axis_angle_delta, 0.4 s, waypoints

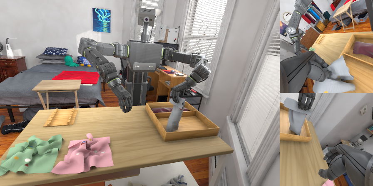R 629 -238 172, 5 5 -100, 77 64 7, 28, tips 13 19 104, 18 60 105, 3 60 105, -11 60 102, -23 62 92. L 590 62 186, 9 -3 -100, 31 95 0, 0, tips 15 -33 104, 18 -46 106, 5 -44 105, -11 -38 102, -23 -40 92. Base. Camera 1227 -345 499, -89 26 -37, 25 96 8

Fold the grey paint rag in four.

right position: 0.0 0.0 0.0; gripper: 2.8; thumb: 0.0 0.0 0.0; index: 0.0 0.0 0.0; middle: 0.0 -0.1 0.0; little: 0.0 0.0 0.0
left position: -0.6 2.6 -0.9; rotation: 0.09 0.29 0.95 6.3; thumb: 0.5 -3.8 -2.5; index: -0.2 2.7 -1.4; middle: 0.0 1.2 -0.7; ring: 0.0 0.0 0.0; little: 0.0 0.0 0.0
base: 0.0 0.0 0.0
